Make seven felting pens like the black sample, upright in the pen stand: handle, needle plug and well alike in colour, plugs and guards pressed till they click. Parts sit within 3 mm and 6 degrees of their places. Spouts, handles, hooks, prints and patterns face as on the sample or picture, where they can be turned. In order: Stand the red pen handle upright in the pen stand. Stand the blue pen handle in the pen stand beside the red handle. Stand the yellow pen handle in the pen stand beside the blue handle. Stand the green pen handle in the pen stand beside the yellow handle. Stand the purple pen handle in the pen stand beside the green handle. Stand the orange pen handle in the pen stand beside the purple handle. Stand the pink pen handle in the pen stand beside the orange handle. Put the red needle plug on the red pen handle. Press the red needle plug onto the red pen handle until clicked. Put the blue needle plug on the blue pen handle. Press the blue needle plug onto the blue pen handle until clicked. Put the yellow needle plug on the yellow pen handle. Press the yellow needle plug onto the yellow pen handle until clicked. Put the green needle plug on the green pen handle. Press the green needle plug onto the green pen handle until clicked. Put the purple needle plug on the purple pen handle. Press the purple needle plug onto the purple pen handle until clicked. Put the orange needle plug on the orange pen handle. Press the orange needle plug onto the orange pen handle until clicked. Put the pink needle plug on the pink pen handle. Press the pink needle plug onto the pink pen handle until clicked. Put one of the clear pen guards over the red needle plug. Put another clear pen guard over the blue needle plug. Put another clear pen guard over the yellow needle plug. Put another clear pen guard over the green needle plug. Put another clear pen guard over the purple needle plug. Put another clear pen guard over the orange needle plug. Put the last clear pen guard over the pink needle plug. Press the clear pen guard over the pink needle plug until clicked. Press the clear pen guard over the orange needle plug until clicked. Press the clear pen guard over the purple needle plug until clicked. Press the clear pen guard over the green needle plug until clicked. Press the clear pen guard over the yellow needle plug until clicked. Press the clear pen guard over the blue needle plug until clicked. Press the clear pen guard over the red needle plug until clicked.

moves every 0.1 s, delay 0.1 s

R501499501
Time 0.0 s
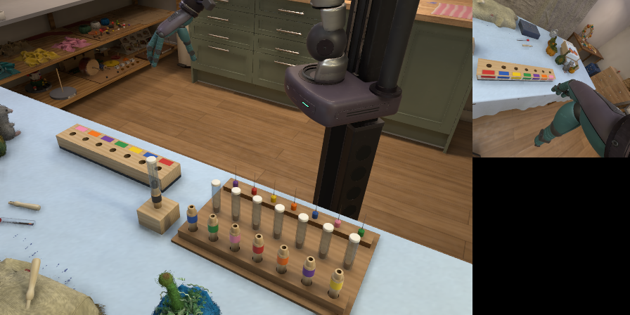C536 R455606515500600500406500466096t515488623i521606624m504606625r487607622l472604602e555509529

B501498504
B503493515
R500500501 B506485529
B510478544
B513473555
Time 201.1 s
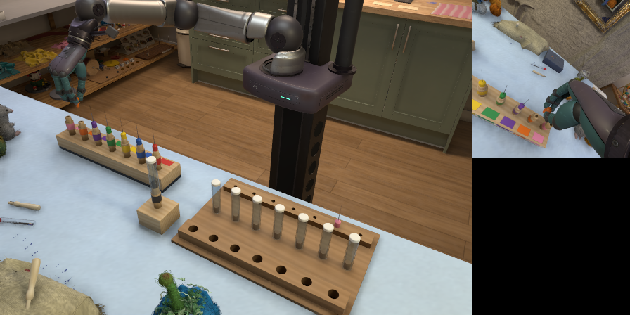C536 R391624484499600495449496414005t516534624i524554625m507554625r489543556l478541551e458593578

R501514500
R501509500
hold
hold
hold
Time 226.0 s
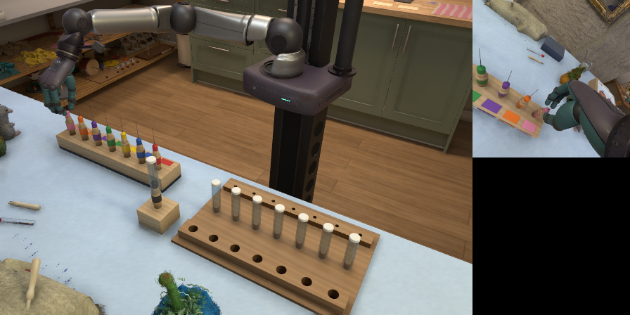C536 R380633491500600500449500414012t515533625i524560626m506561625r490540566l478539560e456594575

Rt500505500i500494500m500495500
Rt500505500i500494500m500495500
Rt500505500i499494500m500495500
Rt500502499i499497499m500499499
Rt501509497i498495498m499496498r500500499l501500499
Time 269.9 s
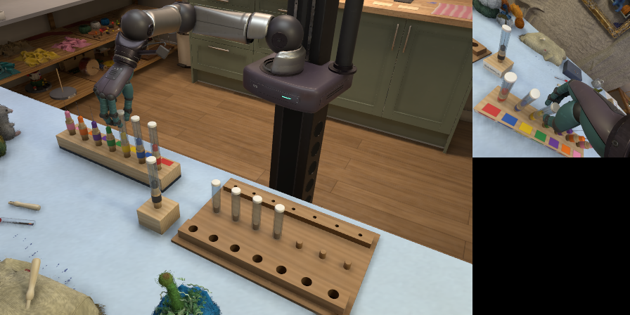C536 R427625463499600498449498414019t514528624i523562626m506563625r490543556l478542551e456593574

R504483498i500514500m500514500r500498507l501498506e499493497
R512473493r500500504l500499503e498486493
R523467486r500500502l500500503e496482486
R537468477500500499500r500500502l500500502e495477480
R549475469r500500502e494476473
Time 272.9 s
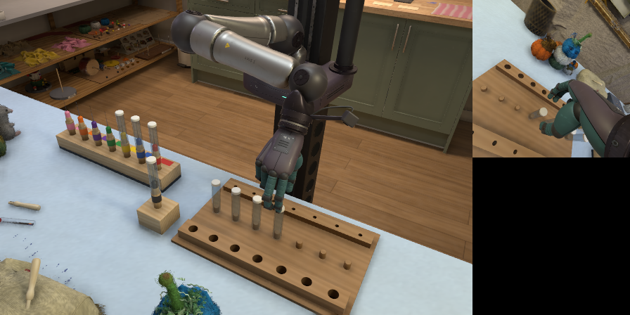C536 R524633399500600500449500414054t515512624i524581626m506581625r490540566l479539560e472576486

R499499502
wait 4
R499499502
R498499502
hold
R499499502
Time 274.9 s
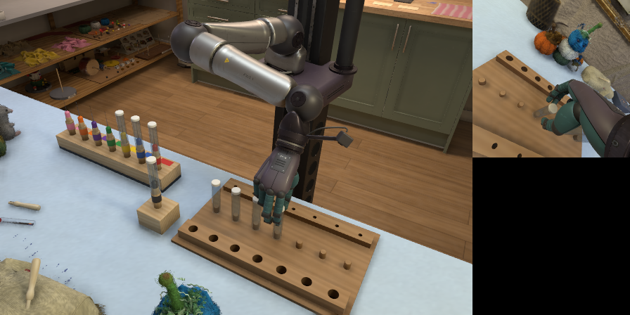C536 R524645399500600500449500414032t515522624i524569625m506568625r490540566l479539560e472582485

Rt500504500i500496500m500495500
Rt499504500i500496500m500495500
Rt499504500i500496500m500495500
Rt500505500i500496500m500495500
R500498502t500505500i500496500m500495500
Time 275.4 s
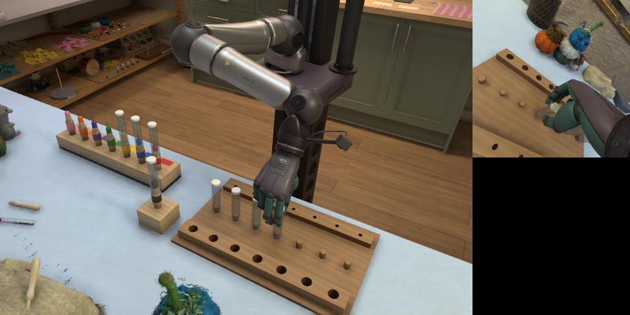C536 R524646398500600500449500414020t515528624i524564625m506561625r490540566l479539560e472583485

R500495502t500505500i500495500m500495500
R500491502t500499500i500495500m500500499
R500486501i500495500
R500480501t500507498i500499499m500496498
R499470502t501516496i499497498m499493498r500500497l500500498e500489503
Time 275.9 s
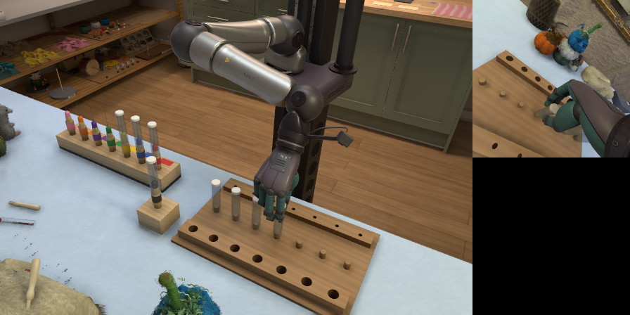C536 R524643398500600500449500414016t515528625i524558626m506559625r490540566l479539560e472580485

R497461503e499484506
R492450507t501515496i499495498m499493497r500500497l501500497e495480513
R484443512i499494498m500492497r500500497e492474520
R473443519r500500497l501501498e486475530
R464448526r500500497l500500498e481478539
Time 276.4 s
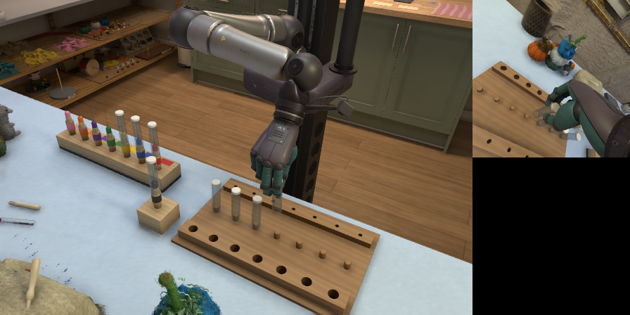C536 R519623401500600500449500414013t515531624i524559625m506559626r490540562l479540556e470572491

R455457531r500500497l500500498e477484547
R450464535e475489552
R446471537t501515496i498493498m500491496r500501497l500501498e475495555
R445477538e477499557
R444482539l500501498e479503559
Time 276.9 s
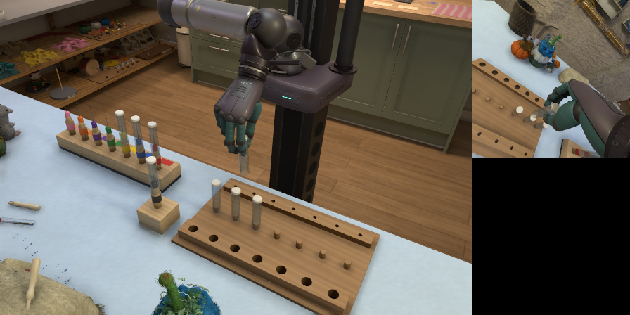C536 R499609415500600500449500414013t515531625i523559625m507559626r490540558l478541553e460567512

R443485539t501516495r500501499e482506559
R442487540l500501499e485509559
R442488540499500500500t501517495m499490496r500501499l500501499e488512557
R442488539r499501499e491513556
R443487539m499490495r499501499e495511552
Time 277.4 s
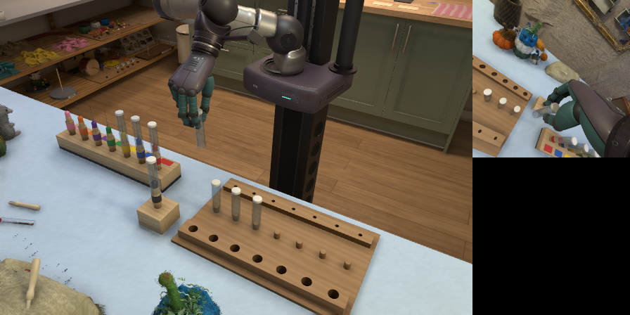C536 R475603430500600499449499414013t515531625i523559625m507558626r490542556l478542551e453571536

R443488539t501518494i499492497r500502499e498511548
R442487539m499490495e500511546
R442488540m499490495r500501500e501514542
R442488540500500501500t502519494e502514537
R443488539m500489495e503514534
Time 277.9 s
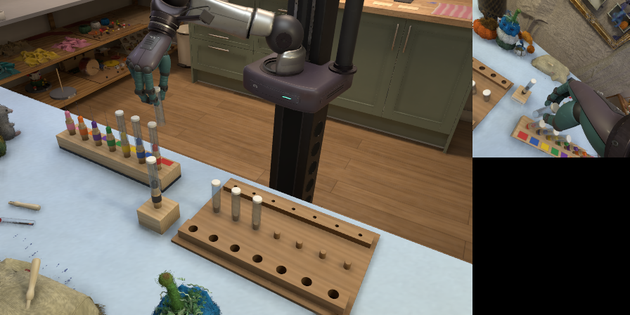C536 R451598446500600499449499414012t515531625i524559625m506558625r490543556l478542551e453576555

R443489539e504512530
R443490539e505510528
R443492539e505509525
R445496538e504512521
R448501536e503513517
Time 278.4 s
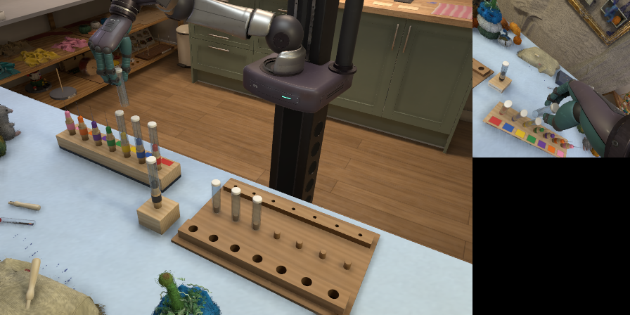C536 R427595462500600499449499414012t516531625i524559625m507558625r490543556l478542551e455581566

R459509529
R471515521
R485517511
R494516505
R500512501
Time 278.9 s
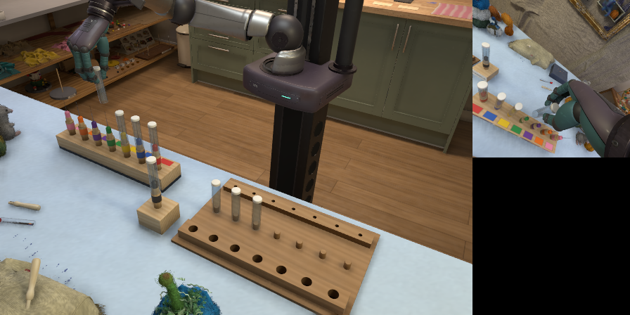C536 R414600470500600499449499414012t516531625i524559625m507558625r490543556l478542551e455585570

R501508501
R502504500t500519494
hold
R502500500499500500500
hold
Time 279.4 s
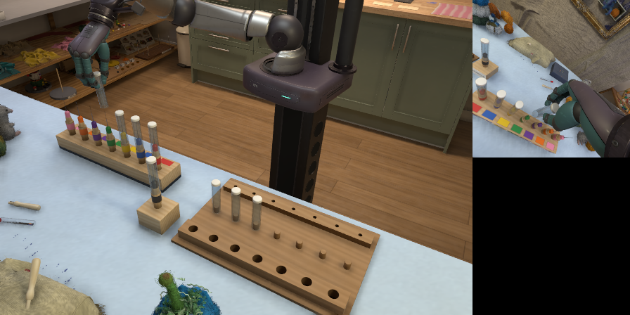C536 R414603470499600499449499414012t515531625i524559625m507558625r490543556l478542551e456587571

hold
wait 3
R503499499
hold
Rm499488494
hold
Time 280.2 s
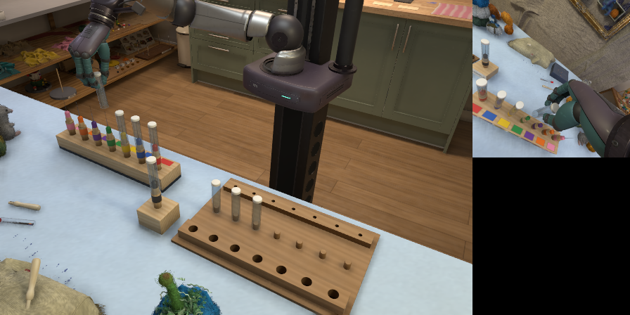C536 R415603470500600498449498414012t515531625i524559625m507558625r490543556l478542551e456587572

hold
R501506500501500501500e499504498
R500512500502500503500e499507499
R501521500503500504500e500509502
R502526499503500504500e500510502
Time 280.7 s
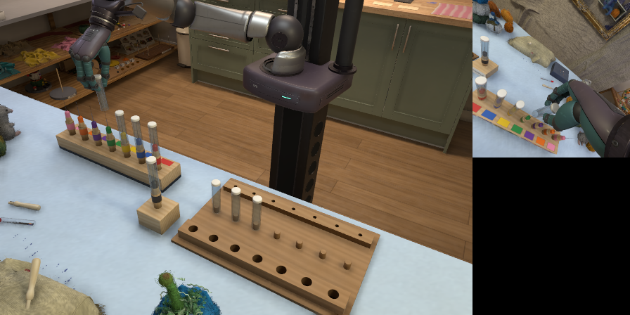C536 R414606470497600500449499414012t515531625i524559625m507558625r490543556l478542551e455589572

R502530500e501513505
R502529500e501516505
R502526500e501514504
R502522500e500514502
R501518500
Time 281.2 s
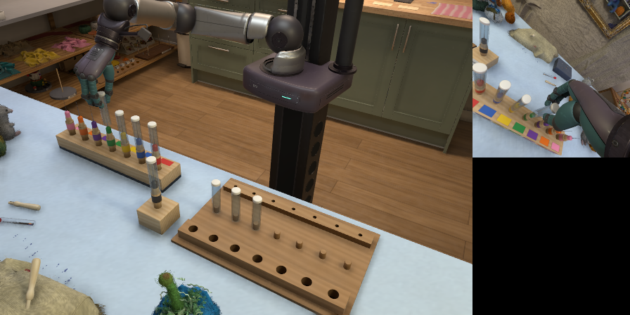C536 R415618469495600502449499414012t515531625i524559625m507558625r490543556l478542551e456594573

R501515500
R501514501
R502513501
R502511501i499494498m498487493
R501510500
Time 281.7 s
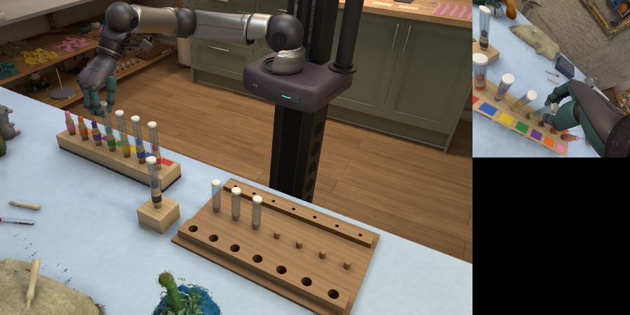C536 R415624470495600502449499414012t515531625i524559625m506558625r490543556l478542551e456597574

R501506500
hold
hold
hold
Rt500510497i499497499m501494497
R501499500t500499500i500499500m500499500
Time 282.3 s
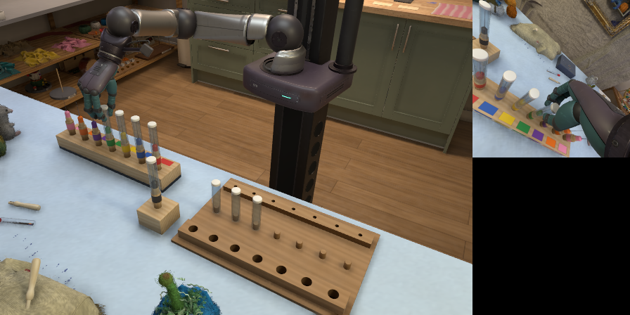C536 R414625469495600502449499414012t515531625i524559625m505557625r490543556l478542551e456598574

R501498500t500498500i500502500m500502500
Rt500497500i500504500m499504500
Rt500492500i500511500m499512500r500499502l500499501
R502497500t500482499i500520500m500523500r500500504l500500503
R502491500t500486499m501518500r500499504l500499503
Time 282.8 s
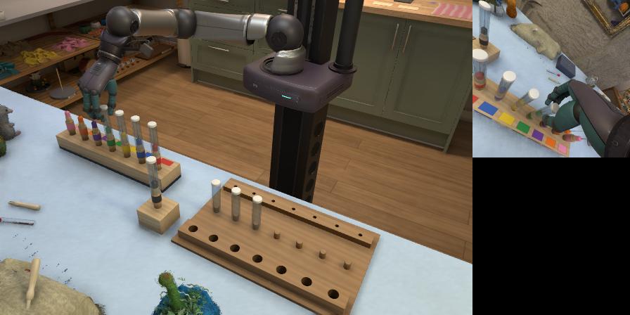C536 R414625469495600502449499414027t515524625i524567625m504566625r490543557l478541552e456598574

R502484500r500497504l501498506e499495498
R505472498t500498500m501502500r500497504
R511464494r500499505l500500503
R524461485l500500502e496475487
R537466477r500500502e495478483
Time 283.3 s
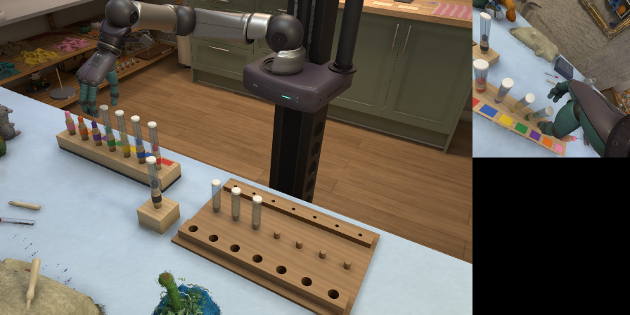C536 R416616468495600502449499414053t515512624i524581625m506581625r490540564l478540558e455592572

R548477469r500500501e494481478
R555487465r500500501e494483477
R558496464500500499500l501500501e494485475
R559502463e494487472
R558507463e494489468
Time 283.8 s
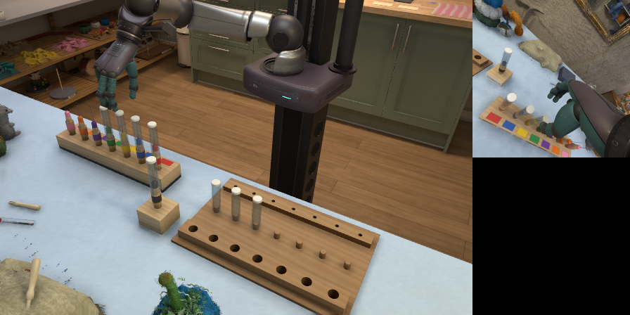C536 R436609455495600502449499414053t515512624i524581625m506581625r490540566l479539560e453585563

R558509463499500499500e494492464
R558511463e494494461
R558511463499500499500e496492456
R558512463e497493454
R558512463500500498500e500492449
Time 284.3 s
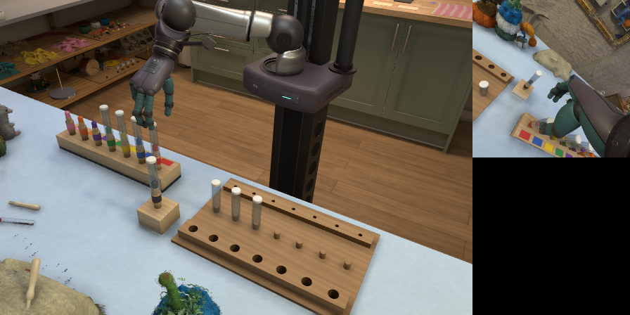C536 R460613440497600501449499414053t515512624i524581625m506581625r490540566l479539560e451581546

R558512463e502493447
R558512463e504494446
R558512464499500499500e508496443
R558512464e511497442
R557513464499500499500e515498441
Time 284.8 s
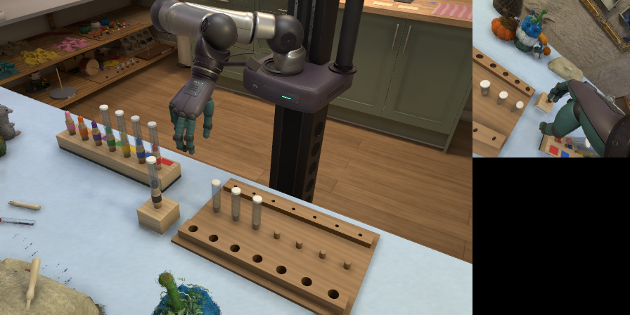C536 R484618424499600501449500414053t515512624i524581625m506581625r490540566l479539560e453579523

R557514464e518499441
R555516465e521503442
R552518467
R543520474
R531520481499500499500
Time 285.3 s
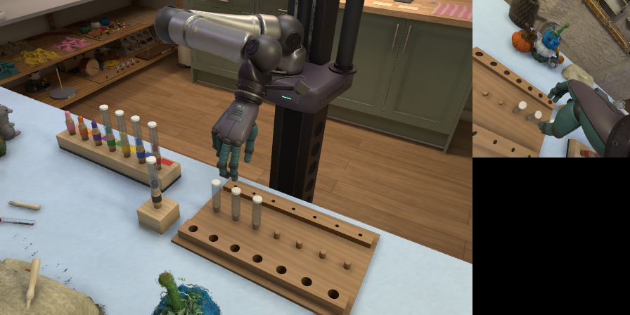C536 R504624411499600501449500414053t515512624i524581625m506581625r490540566l479539560e460579504

R518518490
R508516496
R502512500e500509497
R501509502e499508499
hold
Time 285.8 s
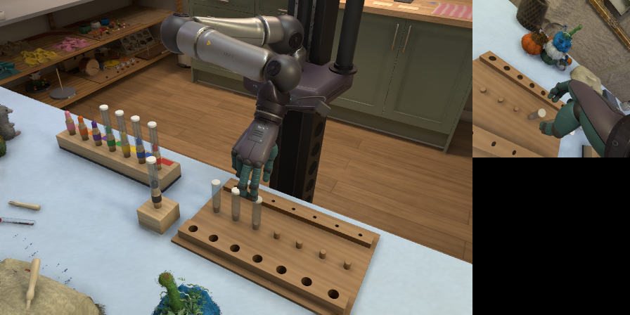C536 R512632405500600500449500414053t515512624i524581625m506581625r490540566l479539560e464582496

hold
hold
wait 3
R498499502
hold
hold
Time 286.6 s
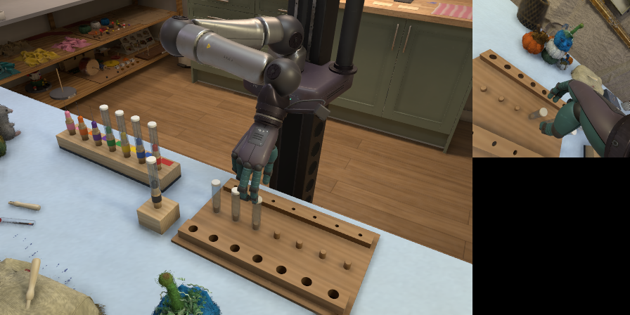C536 R512633405500600500449500414053t515512624i524581625m506581625r490540566l479539560e464582496

hold
hold
R500505502t500505500i500495500m501495500
R500512501
R500520501t500505500i500495500m500495500
R500524501t500504500i500495500m500495500e499514498
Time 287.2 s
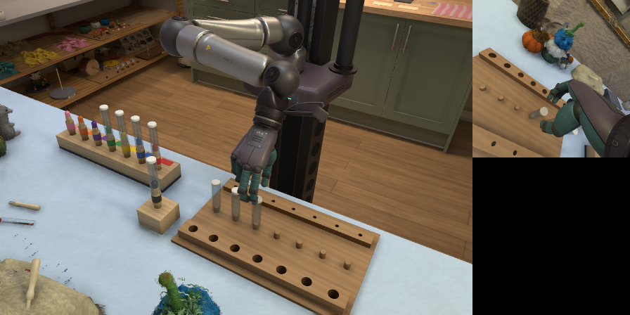C536 R512636406500600500449500414044t515517624i524576625m507576625r490540566l479539560e463583496

R500525501t500504500i500495500m500495500e499516498
R500523502t500504500i500496500m500495500
R500518502t500504500i500496500m500495500
R500512502t500504500i500496500m500495500
R500506501t500504500i500496500m500495500
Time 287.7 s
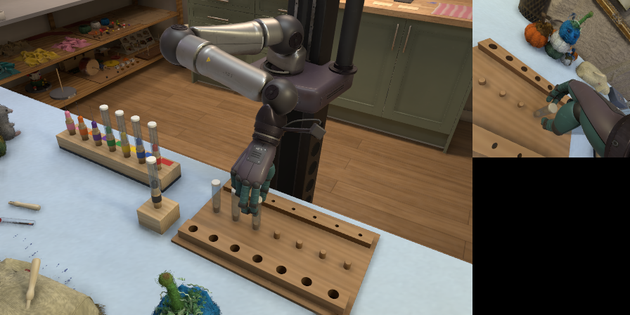C536 R512645406500600500449500414032t515522624i524570625m506569625r490540566l479539560e463588496

R500503501t500504500i500496500m500495500
Rt500504500i500496500m500495500
Rt499505500i500496500m500495500
Rt499505500i500496500m500495500
Rt500505500i500496500m500495500
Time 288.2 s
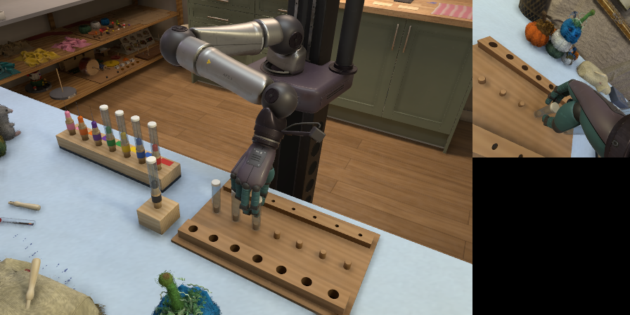C536 R512646406500600500449500414018t515529625i524563625m506560625r490540566l479539560e463589496

R500495502t500502500i500496500m500498500
R500491502t500500499i500495500m500501500
R500486501i500495500
R500480501t500506499i499499500m500497499e501493500
R499470501t501514497i499497498m499493497r500500498l500500498e501488501
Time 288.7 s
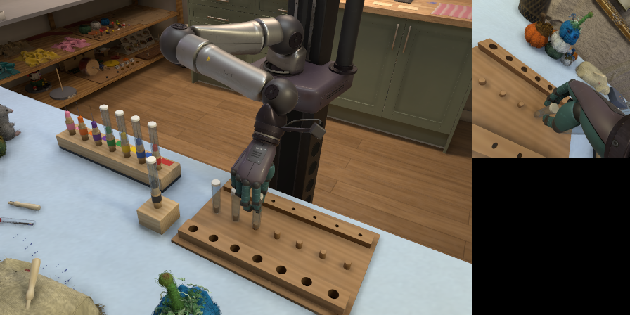C536 R512643406500600500449500414016t515528624i524559626m507560625r490540566l479539560e463587496

R498460502r500500497e501483503
R493449506t502514497i499494498l501500497e499476509
R486441511t501514496m500493497r500500497e496472517
R476440518i498493498r500500497l501500498e492474526
R467444523r500500497l500500498e488478535
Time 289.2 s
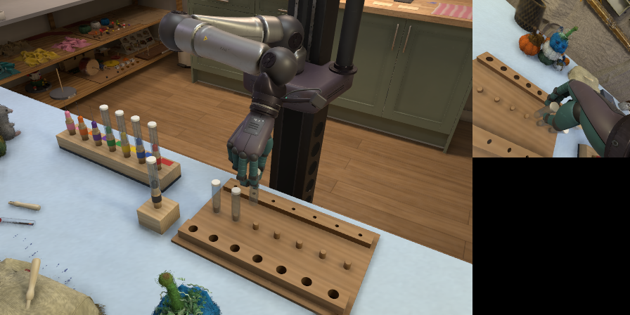C536 R508623408500600500449500414013t515532624i524560626m506559625r490540562l479539556e462577501

R458453529m500492497r500500497l500500498e485485542
R452461533t501514495i499492497r500500497l500500498e484489548
R447469536t501515495l500501498e483496553
R445475538r500501498l500501498e484501556
R443481539500500501500t501516495r500501498l500501498e486506556
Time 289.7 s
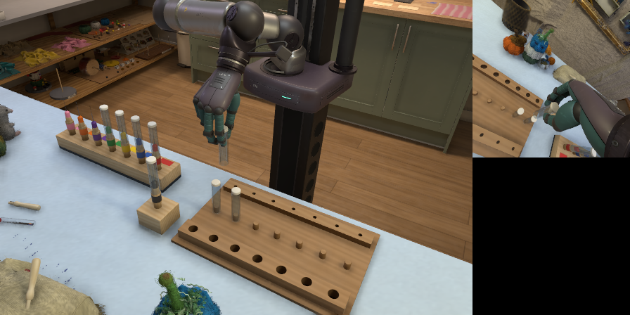C536 R491608419500600500449500414013t515531624i524559625m507559625r490540559l479540553e457573516

R443485540e489509555
R442488540m499492496r499501499l500501499e492510553
R442489540t501517495i498492497m499491496l500501499e494513552
R441489540e497512549
R442490540r500502499e499513546
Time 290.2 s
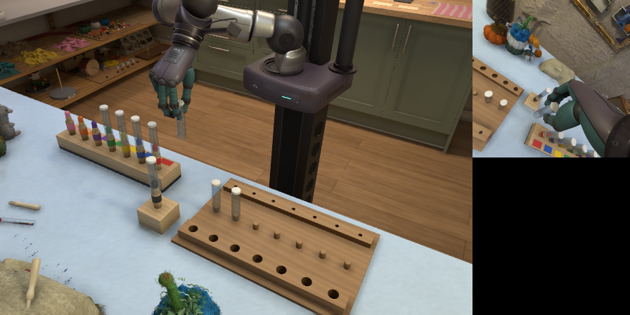C536 R464602437500600500449500414012t515531624i524559625m506558625r490541557l478542551e452578543

R442489539t502518494e501513543
R442490539e503511540
R442489539500500501500e504510536
R442489540e504511531
R442489540e504510526
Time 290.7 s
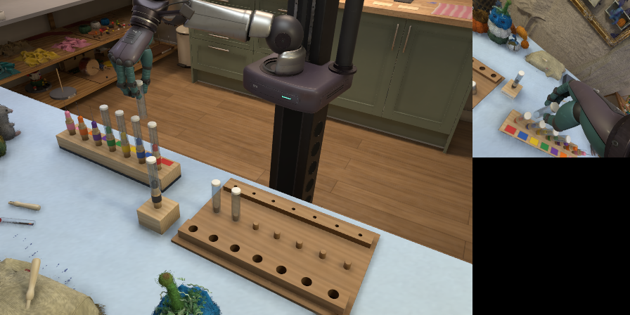C536 R440598452499600500449499414012t515532624i524559625m506558625r490543556l478542551e452582559

R442490539e504509522
R442492539e504508519
R443494539e504508517
R445497538e504507515
R448502536500500501500e503509512
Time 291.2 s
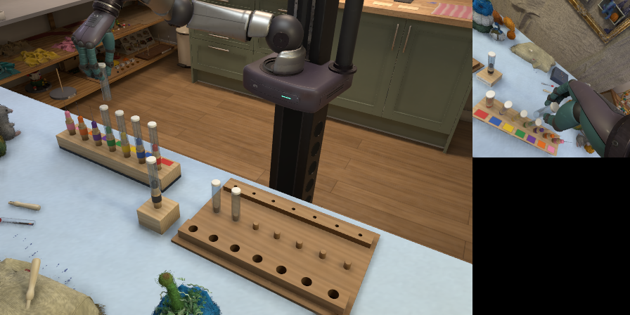C536 R415595468499600500449499414012t515532624i524559625m506558625r490543556l478542551e454586567

R458510529
R471516521
R485518512
R494516505
R499512501
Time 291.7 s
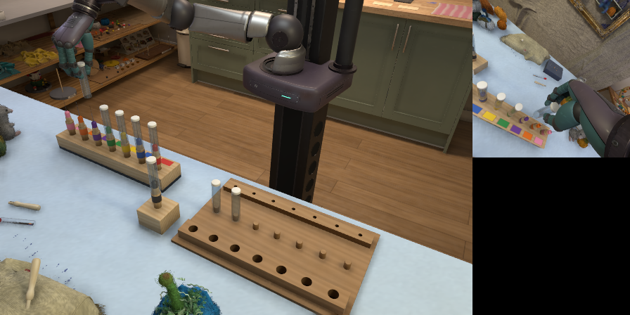C536 R403600477499600499449499414012t515532624i524559625m506558625r490543556l478542551e455590570

R501507500
R502504500
hold
R502501500499500500500
hold
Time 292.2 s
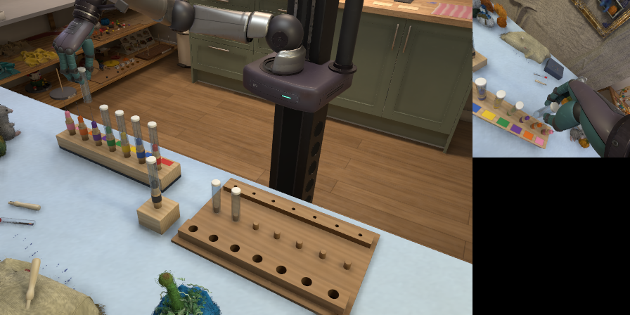C536 R403603476498600499449499414012t515532624i524559625m506558625r490543556l478542551e455591570

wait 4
R502499500
R503499500
hold
hold
R502499500
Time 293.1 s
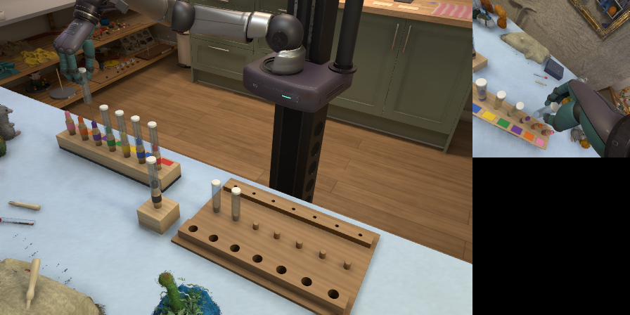C536 R403603476499600499449498414012t515532624i524559625m506558625r490543556l478542551e455591571

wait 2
R502504501
R501511501t501518495i498491497m500491496e500509501
R501520502e500514502
R501526501e501518504
R502528501
